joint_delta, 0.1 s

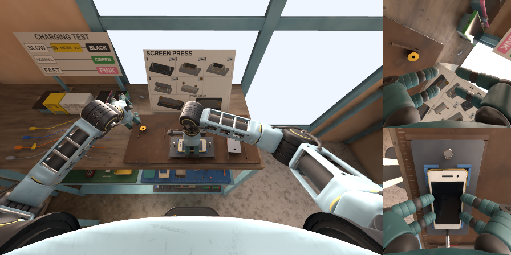R joints 54 16 -77 95 -125 94 -107, 405 0 27, 1 0 -100, 100 1 1, 41, tips 19 -28 112, 19 29 113, -19 29 113, -19 -28 112. L joints 10 46 -20 126 -160 77 69, 521 264 129, 69 5 -72, 61 48 62, 26, tips 19 21 109, 19 -21 109, -19 -21 109, -19 21 109. Torso joints 756. Base. Head 0 56. Camera 124 1 594, 56 0 -83, 0 -100 0

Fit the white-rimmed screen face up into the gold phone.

R502499501501501503502505t500496503i500504504m500505504r500495504 L500500500500500500500501t500500500i500500500m500500500r500500499 B500500500 E500500
